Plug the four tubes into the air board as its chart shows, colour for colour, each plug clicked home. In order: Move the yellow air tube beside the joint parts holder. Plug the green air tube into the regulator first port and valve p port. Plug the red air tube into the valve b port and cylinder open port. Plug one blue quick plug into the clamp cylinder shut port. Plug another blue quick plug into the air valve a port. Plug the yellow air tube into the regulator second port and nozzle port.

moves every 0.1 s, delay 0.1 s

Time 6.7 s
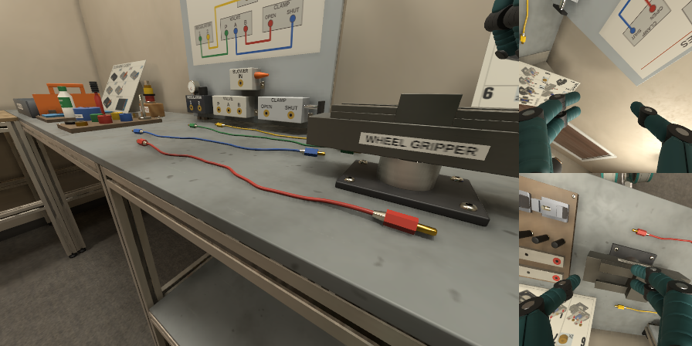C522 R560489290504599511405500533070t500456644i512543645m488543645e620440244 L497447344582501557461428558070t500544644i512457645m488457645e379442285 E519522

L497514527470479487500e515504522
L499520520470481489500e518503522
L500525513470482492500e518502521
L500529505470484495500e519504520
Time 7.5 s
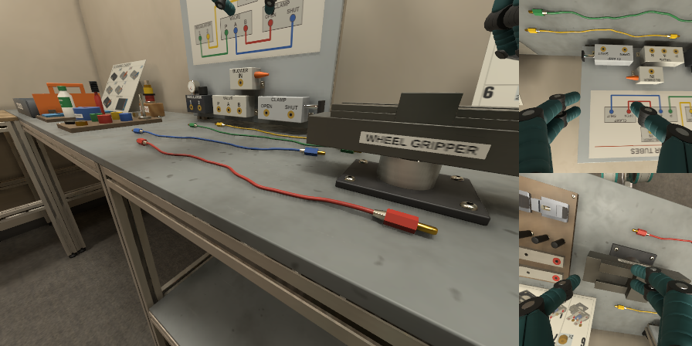C522 R560489290504599511405500533070t500456644i512543645m488543645e620440244 L494468355547548574416498554070t500544644i512457645m488457645e393445302 E519522

L499528474475491506500e519503514
L498524472477493508500e518504513
L497522470478495508500e517505512
L496518469480496509500e516503511
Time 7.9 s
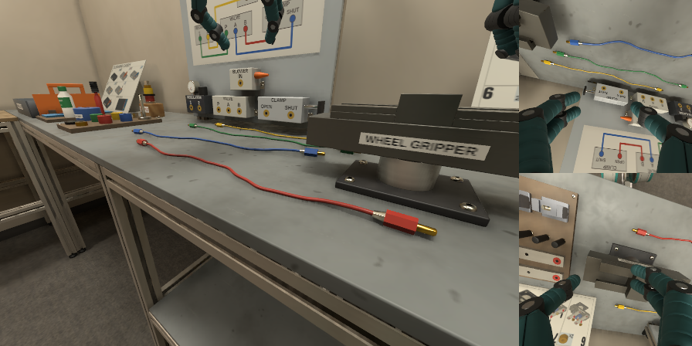C522 R560489290504599511405500533070t500456644i512543645m488543645e620440244 L493481344533576557409509540070t500544644i512457645m488457645e401447308 E519522

L495513470482497509500e515503509
L495511471483498509500e513503508
L495507473485499508500e513503507
L494505476487499508500e512502506
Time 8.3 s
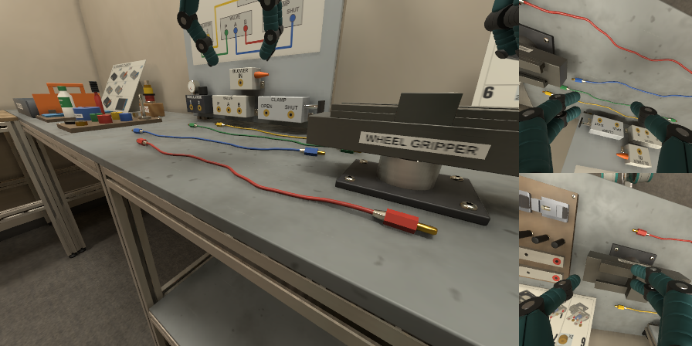C522 R560489290504599511405500533070t500456644i512543645m488543645e620440244 L491488330520592534406508533070t500544644i512457645m488457645e407449312 E519522

L494504478489500508500e511504506
R500499500501500500500 L495501482491501506500
L495502485492501506500
L496500488494500505500
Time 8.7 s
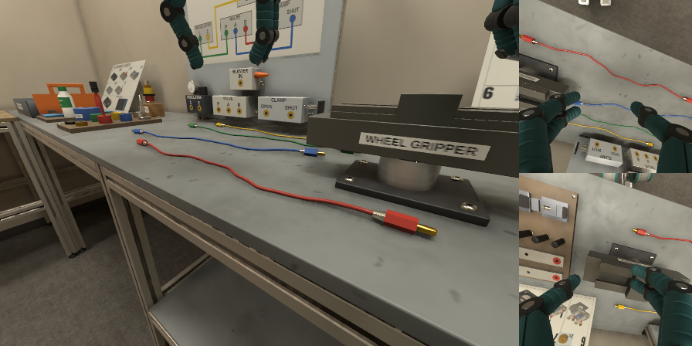C522 R560489290504599511405500533070t500456644i512543645m488543645e620440244 L489489320509598518405503533070t500544644i512457645m488457645e411450314 E519522

L497500491496500503500
L498500495498500502500
L499500498499500501500
Le501503501
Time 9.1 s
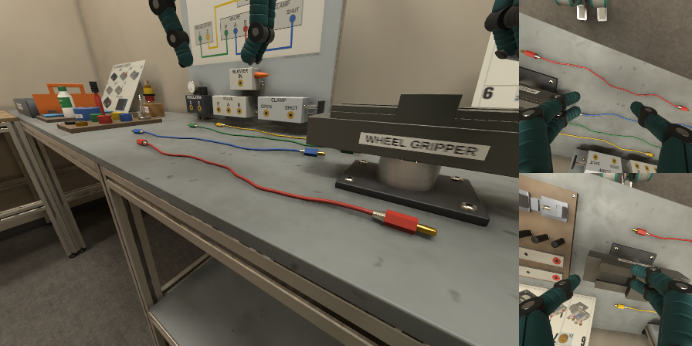C522 R560489290504599512405500533070t500456644i512543645m488543645e620440244 L487489316504599512405500533070t500544644i512457645m488457645e413449315 E519522

hold
hold
hold
hold
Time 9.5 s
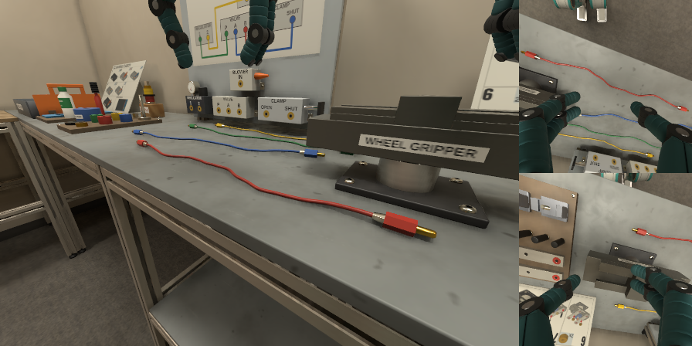C522 R560490290504599512405500533070t500456644i512543645m488543645e620441244 L487490316504599512405500533070t500544644i512457645m488457645e413451315 E519522

B500503499
B501506498
B501508497
B502510497
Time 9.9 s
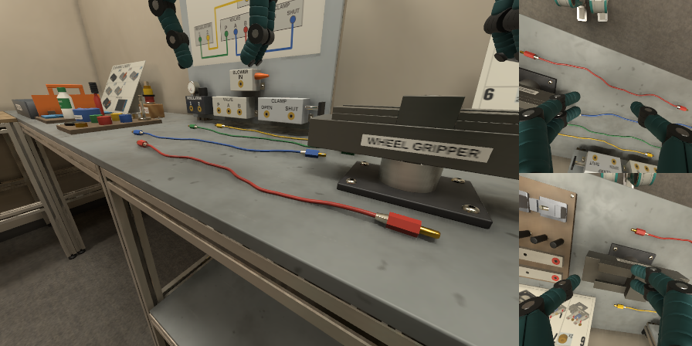C522 R560490290504599512405500533070t500456644i512543645m488543645e620441244 L487490316504599512405500533070t500544644i512457645m488457645e413451315 E519522

B502513496
B502516495
B503518494
B503520493
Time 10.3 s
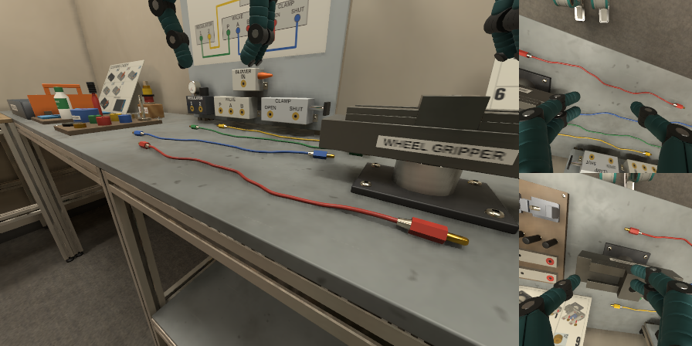C522 R560490290504599512405500533070t500456644i512543645m488543645e621441244 L487490316504599512405500533070t500544644i512457645m488457645e413451314 E519522

B503522493
B504524492
B505527491
R500500501 B505529490
